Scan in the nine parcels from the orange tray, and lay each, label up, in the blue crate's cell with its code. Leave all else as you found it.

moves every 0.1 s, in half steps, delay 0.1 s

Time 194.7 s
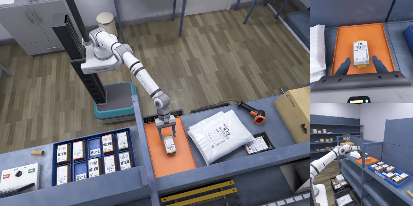C562 R518760331516576436403500476068e452697441

R504534485
R502524489
R501510496
R502506498
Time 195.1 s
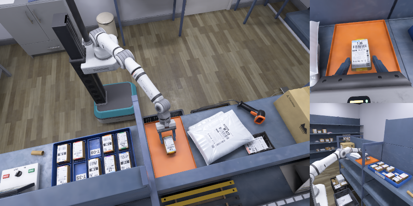C562 R519767328516575436403500476068e453706439

hold
hold
R500500500500500500495
hold
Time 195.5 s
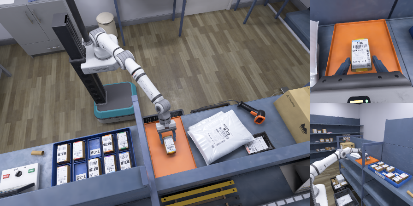C562 R519767328516575436403500476068e453707438

hold
R498498500500500500495
hold
R500498500500500500495
